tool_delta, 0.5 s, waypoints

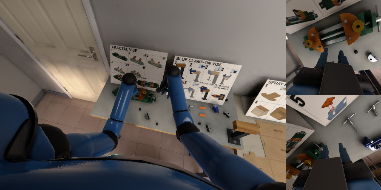R 160 714 460, -1 100 0, 74 1 -67, 36. L -86 718 462, -7 98 21, 72 20 -67, 36. Base. Camera 1716, 0 84 54, 100 0 0

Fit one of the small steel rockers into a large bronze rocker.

R568627499499500449500 L491634490517521410500 B500500500
